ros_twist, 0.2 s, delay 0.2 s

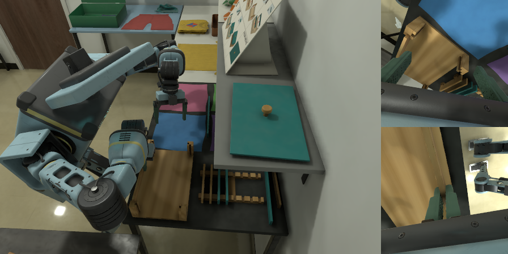R 337 -110 85, 0 -1 -100, -100 -5 0, 7. L 415 97 165, 0 -34 -94, 88 44 -15, 110. Base. Camera 631 -701 910, -12 71 -70, 99 14 -3

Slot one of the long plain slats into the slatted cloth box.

right_twist: {linear: {x: 0.000, y: 0.000, z: -0.024}, angular: {x: 0.00, y: 0.00, z: 0.00}}
right_gripper: {position: 0.000}
left_twist: {linear: {x: 0.000, y: 0.000, z: 0.000}, angular: {x: 0.00, y: 0.00, z: 0.00}}
left_gripper: {position: 0.110}
cmd_vel: {linear: {x: 0.000, y: 0.000}, angular: {z: 0.00}}
